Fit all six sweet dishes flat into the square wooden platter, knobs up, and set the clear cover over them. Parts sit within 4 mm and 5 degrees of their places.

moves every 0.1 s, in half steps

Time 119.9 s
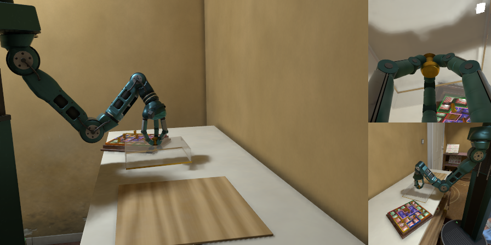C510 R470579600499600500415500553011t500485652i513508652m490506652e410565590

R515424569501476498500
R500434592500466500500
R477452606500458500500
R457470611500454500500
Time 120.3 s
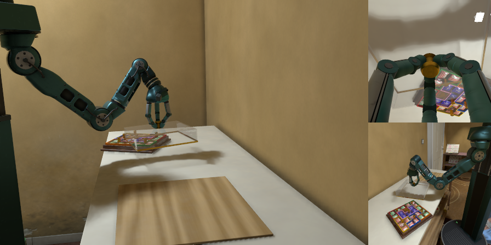C510 R470566617500600499405500533011t500485652i513508652m490506652e415556600

R440486607500452500500
R432492603500450500500
R429496600502448501500
R431498603502448501500
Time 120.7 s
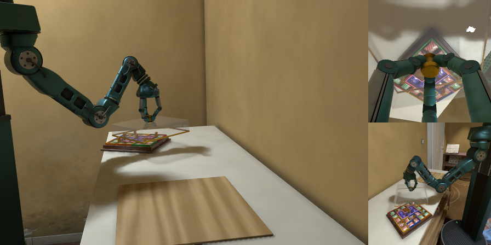C510 R458564639500600499400500497011t500485652i513508652m490506652e407556610

R434500604502448501500
R438502605500448500500
R444506598500452500500
R452514586502458501500
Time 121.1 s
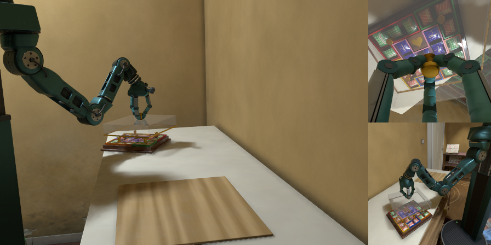C510 R445565661500600498408500461011t500485652i513508652m490506652e400554619

R469530556502472501500
R484544527502486501500i468480474
R496542507i468480474
R499530502i468480474
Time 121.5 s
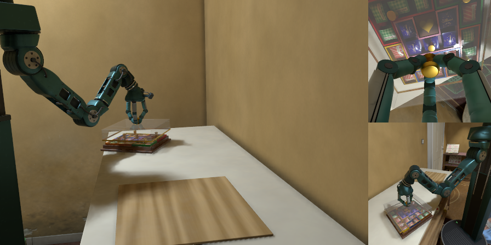C510 R440573669500600499414499449011t500485652i513508652m490506652e396557619

R501514498i468480474
Ri468480474
R501498498i468480474
Ri468480474
Ri468480474
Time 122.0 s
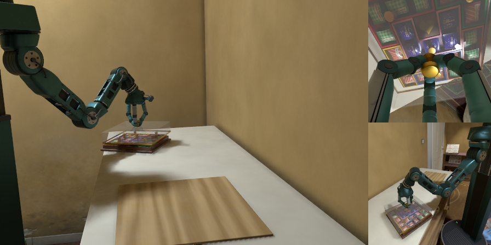C510 R441575669500600499414500449011t500485652i513508652m490506652e395558618

Ri468480474
R499500498499498502500i468480474
R496504493496496505500i469480474
R496506493494496505500t501526484i469480474
R499506496t501526484i469480474
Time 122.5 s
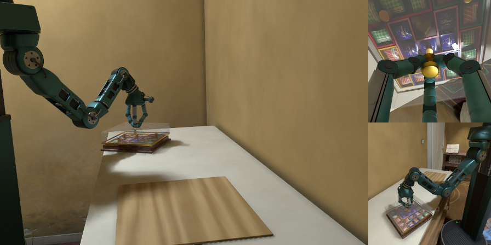C510 R440576668498600497415496447011t500485652i513508652m490506652e396558618

R500504500t501526484i469480474
Rt501526484i469480474
R498498499t501526484i469479474
Rt501526484i469479474
Rt501526484i469479474
